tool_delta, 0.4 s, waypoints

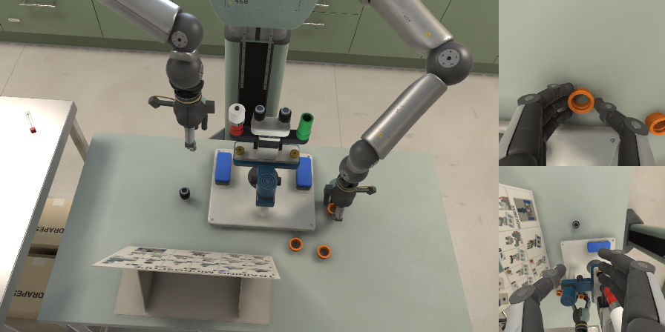R -100 865 645, 2 100 2, 4 -2 100, 49, tips 0 -34 144, 23 33 146, 0 33 146, -23 33 147. L 320 1160 596, -1 100 0, -4 0 -100, 36, tips 0 26 145, 23 -21 146, 0 -27 147, -23 -21 146. Base. Camera 1182, 4 84 54, 100 -5 0

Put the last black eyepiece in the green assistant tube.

R542480643502501500501t500500500i500500500m500500500r500500500 L500500500500500500485t500495499i500500500m500507499r500499500 B500500500
